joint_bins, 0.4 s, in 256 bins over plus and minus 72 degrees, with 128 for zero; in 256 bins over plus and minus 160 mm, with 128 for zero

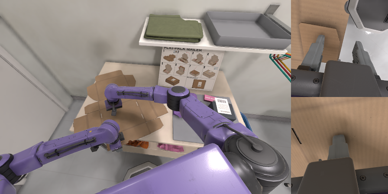R joints 68 7 92 64 -79 -84 79, 531 47 795, 0 18 -98, 4 -98 -18, 0. L joints 60 36 87 123 -89 -104 33, 319 62 807, 0 0 -100, -100 -4 0, 55. Torso joints 764. Base. Head -20 54. Camera 115 -26 1471, 56 -20 -81, -34 -94 0

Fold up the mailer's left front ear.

128 128 128 128 128 128 128 0 129 127 128 129 128 127 130 149 128 128 128 128 128 128
